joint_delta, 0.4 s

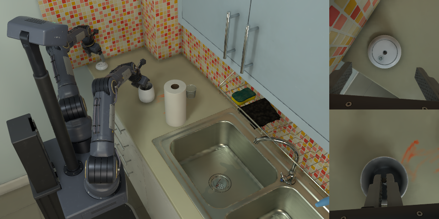R joints -66 80 -24 51 -3 38 31, 487 353 104, 47 28 -84, 50 -87 -1, 7. L joints 79 45 35 50 -30 61 -24, 344 770 91, 22 13 -97, 50 -87 0, 102. Torso joints 575. Base. Camera -64 -1082 1339, 31 66 -68, 89 -45 -4

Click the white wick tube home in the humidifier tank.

R500498500497500506499493 B500500500
